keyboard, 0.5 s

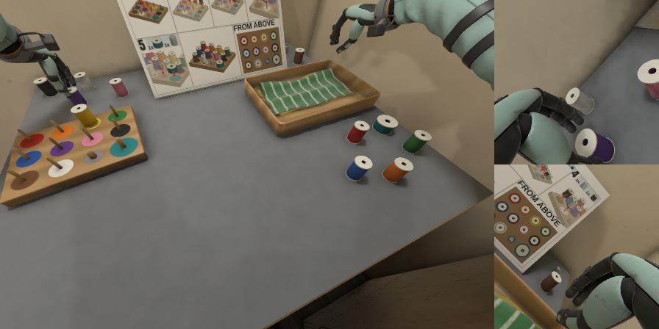R 235 206 544, -14 93 34, -38 -37 85, 14, tips 13 26 104, 17 53 105, 4 53 105. L -447 264 438, 0 100 -1, 40 0 -92, 42, tips 13 -12 104, 18 -66 105, 3 -66 106. Base. Head 0 28. Camera 313, 0 80 60, 100 0 0

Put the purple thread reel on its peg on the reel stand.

L> a1 f13
